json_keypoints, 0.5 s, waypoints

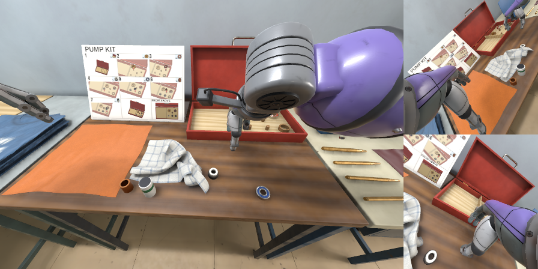R 484 -65 910, 1 0 -100, 100 -9 1, 56, tips 15 11 124, 24 82 125, 6 83 125, -10 41 66. L 378 369 994, 0 0 -100, -91 42 0, 96, tips 15 12 123, 21 -106 124, 4 -106 125, -13 -107 122. Base. Head 3 41. Camera 212 4 1153, 75 4 -66, 5 -100 0
{"right": {"points": [482.5, -65.8, 1030.3, 445.8, -62.0, 909.9, 521.9, -68.8, 910.7], "thumb": [14.9, 11.1, 124.1], "index": [23.8, 82.3, 125.2], "middle": [6.2, 82.8, 125.2], "ring": [-9.8, 40.6, 65.7]}, "left": {"points": [377.8, 369.5, 1114.1, 325.1, 393.7, 994.1, 430.4, 345.1, 994.1], "thumb": [15.1, 12.0, 123.1], "index": [21.1, -105.7, 124.2], "middle": [4.0, -106.2, 125.3], "ring": [-12.5, -106.9, 121.5]}, "base": [0.0, 0.0, 0.000], "head": [0.052, 0.721]}

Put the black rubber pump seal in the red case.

{"right": {"points": [432.8, -20.7, 991.3, 394.6, -21.1, 871.3, 470.8, -20.6, 871.2], "thumb": [14.8, 11.2, 124.1], "index": [23.8, 82.1, 125.2], "middle": [6.2, 82.6, 125.2], "ring": [-9.8, 40.6, 65.8]}, "left": {"points": [377.9, 369.5, 1114.3, 325.3, 393.6, 994.3, 430.6, 345.0, 994.4]}}
